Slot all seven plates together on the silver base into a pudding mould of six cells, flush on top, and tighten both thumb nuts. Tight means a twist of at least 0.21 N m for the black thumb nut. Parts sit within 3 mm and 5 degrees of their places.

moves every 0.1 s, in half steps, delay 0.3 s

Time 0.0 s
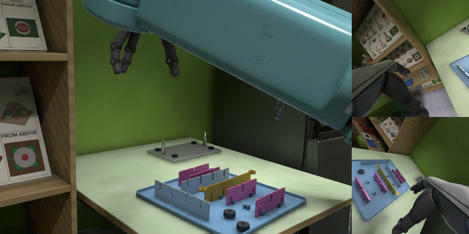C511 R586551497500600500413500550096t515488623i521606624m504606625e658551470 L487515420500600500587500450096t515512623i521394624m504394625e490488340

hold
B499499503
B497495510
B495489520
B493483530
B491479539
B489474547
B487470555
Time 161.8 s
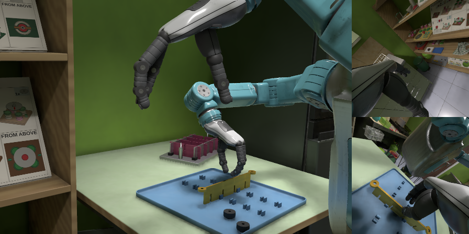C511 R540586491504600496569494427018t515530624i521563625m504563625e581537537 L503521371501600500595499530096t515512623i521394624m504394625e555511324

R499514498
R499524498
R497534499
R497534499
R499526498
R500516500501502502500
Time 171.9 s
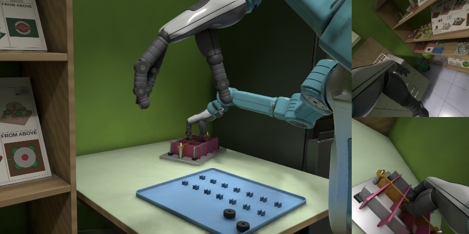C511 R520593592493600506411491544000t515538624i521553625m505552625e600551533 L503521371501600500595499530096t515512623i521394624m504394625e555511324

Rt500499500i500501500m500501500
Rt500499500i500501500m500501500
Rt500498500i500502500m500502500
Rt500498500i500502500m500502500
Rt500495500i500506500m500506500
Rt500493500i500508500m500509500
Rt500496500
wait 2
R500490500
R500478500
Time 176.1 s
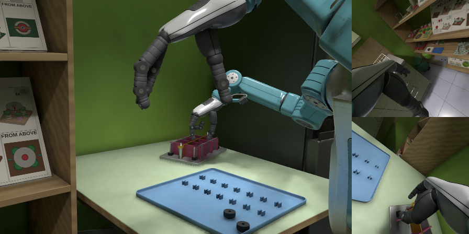C511 R524579558492600500407493464026t515518624i515574625m506543574e606551531 L503521371501600500595499530096t515512623i521394624m504394625e555511324

R510500408499434498500t500507499i500493499m500500499
R509500406501432497500t500502500i500501500m500500501
R509500406501432497500i500502500e472486510
R508500409501434497500m500500501e472484510
R510500408501436497500t500499500e465488509
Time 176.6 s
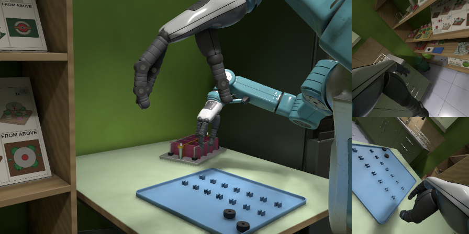C511 R527579533494600497444495417019t515522624i515570625m506543573e604551532 L503521371501600500595499530096t515512623i521394624m504394625e555511324

R510500408499434498500e458484509
R510500408499434498500
R510500408502434499500
R510498408502436499500
R510498408502436499500
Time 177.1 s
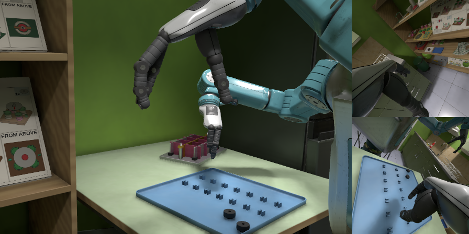C511 R529579508498600497502497400022t515521625i515573625m506543574e595548535 L503521371501600500595499530096t515512623i521394624m504394625e555511324

R510500408500434500500
R509500406500434500500
R508500409500436500500
R508500409501436502500
R510500408501436502500e381404447
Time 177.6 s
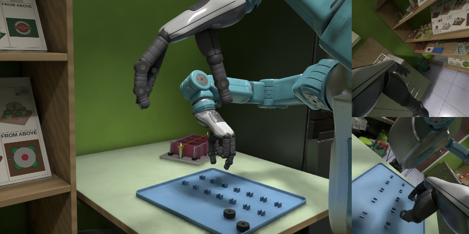C511 R532579484500600499559499419023t515521624i515573625m506543574e577539536 L503521371501600500595499530096t515512623i521394624m504394625e555511324

R511506415500442500500e387420431 Le500502500
R507520431500452500500
R505534452498466501500
R502550475498484501500
R498554490
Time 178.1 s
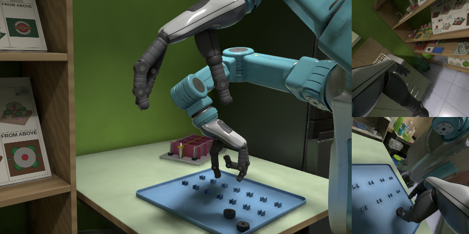C511 R534580460500600501593500464023t515521624i515573625m506543574e547516526 L503521371501600500595499530096t515512623i521394624m504394625e554512324

R499544498498500501500e485498485
R500526500
R500510500
hold
hold
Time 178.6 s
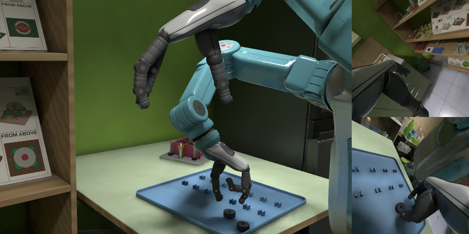C511 R535592456500600500597500475023t515521624i515573625m506543574e535513515 L503521371501600500595499530096t515512623i521394624m504394625e555512324

hold
R500508500
R500516500
R500524500500498500500e487496486
R502530499e486494482
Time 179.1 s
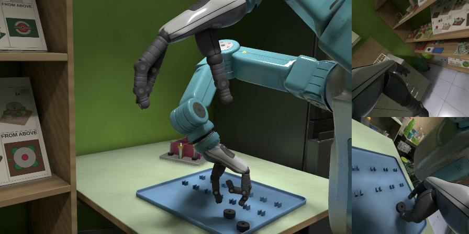C511 R535593456500600500597500475023t515521624i515573625m506543574e535512515 L503521371501600500595499530096t515512623i521394624m504394625e554512324

R502526499e491498489
R502520499
hold
R498504501
hold
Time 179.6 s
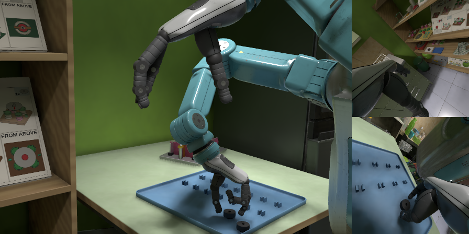C511 R535599455500600500597500476023t515521624i515573625m506543574e532512512 L503521371501600500595499530096t515512623i521394624m504394625e555511324

hold
Rt500503500i499498500
Rt500506500i499496500
Ri500496500
Rt500505500i500495500
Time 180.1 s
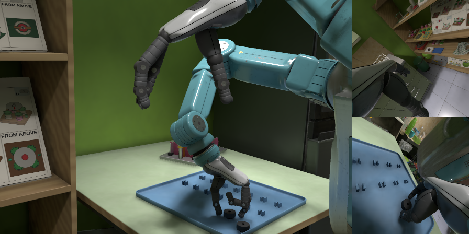C511 R535600456500600500597500476023t515521624i515573625m506543574e532513512 L503521371501600500595499530096t515512623i521394624m504394625e555511324

Rt500504500i500495500
Rt500504500
Rt500505500i500495500
Rt500503499i500497499
Rt500507498i501492498m500501498
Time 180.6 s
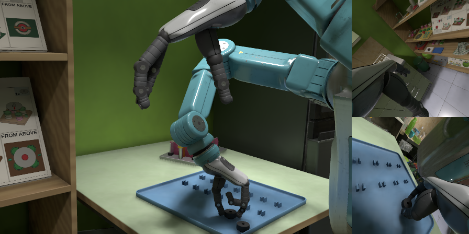C511 R535600456500600500597500476013t515527625i515568625m506543574e532513512 L503521371501600500595499530096t515512623i521394624m504394625e555511324

Rt501512496i502488496m500500497
R500498500m500500497
R500490500t501513497i502487497m500500497
R500476500m500500497
R500454500m500500497
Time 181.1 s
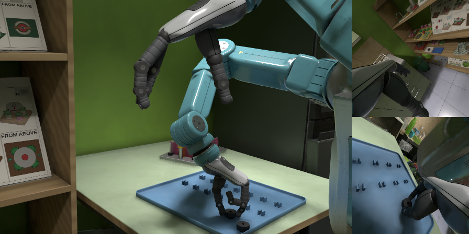C511 R535600456500600500597500476010t515530624i515566625m506543572e532513512 L503521371501600500595499530096t515512623i521394624m504394625e555511324

R500436500m500500497
R501428502500502500500
R501428508500506500500t501512496m500500497
R500444526500518500500
R498464546501532497500m500500497
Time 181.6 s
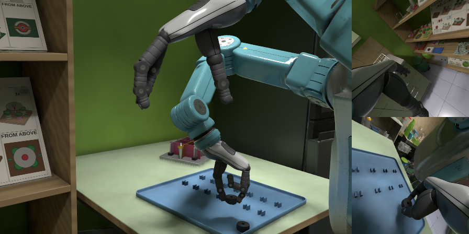C511 R535591456500600500597500476010t515530624i516566625m506544568e535510514 L503521371501600500595499530096t515512623i521394624m504394625e555511324

R498482566501548497500e595582577
R498494580500558500500e618626575
R500502585500562500500m500501499e625646550
R500502585502562499500
R500502585502562499500
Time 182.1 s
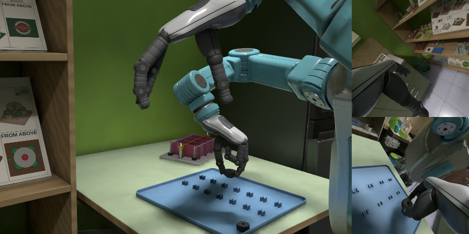C511 R535578467500600499586500449010t515530624i516566625m506544564e551516529 L503521371501600500595499530096t515512623i521394624m504394625e555511324

R499504588504564498500e592568497
R499504588504564498500e586522502
R500500590502562499500e580504502
R499500588502562499500e572500499
R497500589502564499500e564496496
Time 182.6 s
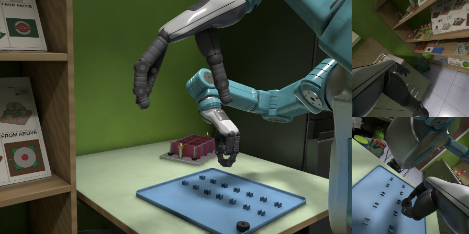C511 R535578490500600499544499410010t515530624i516566625m506545563e582548534 L503521371501600500595499530096t515512623i521394624m504394625e555511324

R497500589502564499500e556500493
R498500586502562499500e548508490
R498500586502562499500e539510490
R498500586503562501500
R500500585503562501500
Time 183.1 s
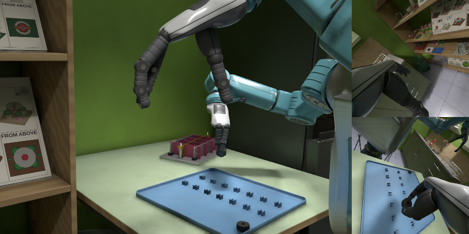C511 R535578511500600499492499400010t515530624i516566625m506545563e600549533 L503521371501600500595499530096t515512623i521394624m504394625e555511324

R498500586502562499500
R498500586502562499500
R498500586502562499500
R500500585502562499500
R498500586503562501500
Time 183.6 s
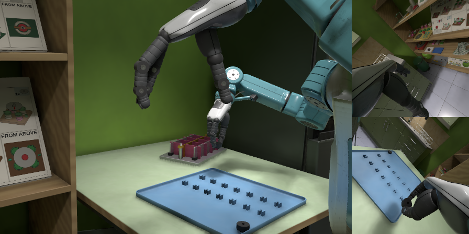C511 R535578534500600499439500421010t515530624i516566625m506545563e609551531 L503521371501600500595499530096t515512623i521394624m504394625e555512324

R498500586503562501500
R498500586503562501500
R498500586502562499500
R497500584500564500500
R497500584503564501500
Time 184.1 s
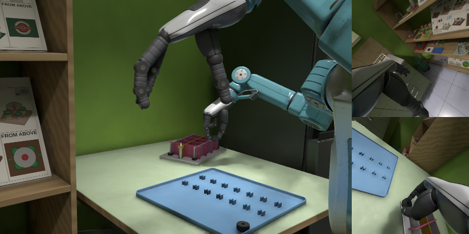C511 R535578560500600500404500473010t515530624i516566625m506545563e612551530 L503521371501600500595499530096t515512623i521394624m504394625e554512324

R496500585503562501500
R496498585502562499500
R496500587502562499500
R496500587504562500500
R496500585504562498500
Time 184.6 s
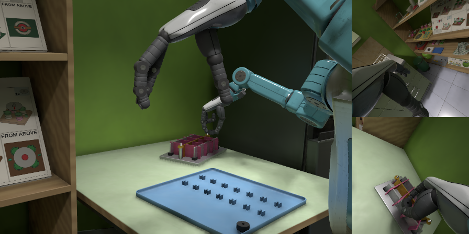C511 R535578583500600499405500531010t515530624i516566625m506545563e609549531 L503521371501600500595499530096t515512623i521394624m504394625e554512324

R496500585502562499500
R496500580502560499500
R496506567504550498500
R496512550504536498500
R497516528503520501500
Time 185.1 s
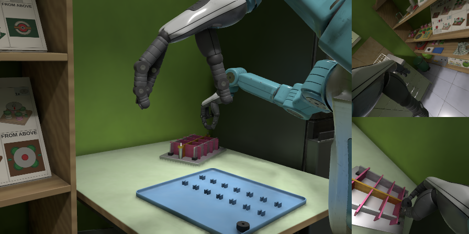C511 R535579606500600499437501578010t515530624i516566625m506545563e600544535 L503521371501600500595499530096t515512623i521394624m504394625e555512324

R496514511
R498508501502502499500
hold
hold
hold
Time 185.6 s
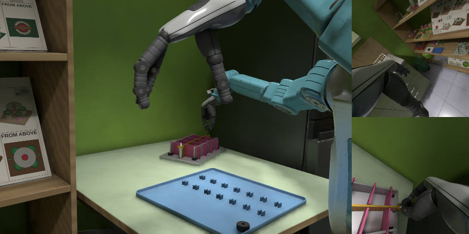C511 R535582615500600499457500590010t515530624i516566625m506545563e590541537 L503521371501600500595499530096t515512623i521394624m504394625e554512324

hold
R500502500
R499506498
R501506497
R501506497
R502508499
R500510500
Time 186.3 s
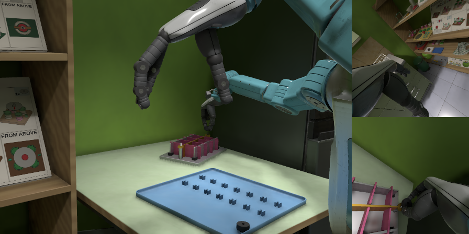C511 R535582615500600500457500590010t515530624i516566625m506545563e590541537 L503521371501600500595499530096t515512623i521394624m504394625e554512324

R500510500
R500510500
R500512500t502511497
R500508500
hold
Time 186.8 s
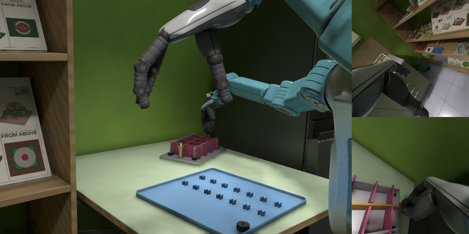C511 R535584615500600500457500590010t515530624i516566625m506545563e591542536 L503521371501600500595499530096t515512623i521394624m504394625e554512324

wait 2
Rt500504499i500497499m500500501
Rt500496500i500504500m500500502
Rt499495500i502504500m500500503
Rt493497500i507502500m500500503
Rt487502500i512498500
R500500500t485507500i514494500m500500502
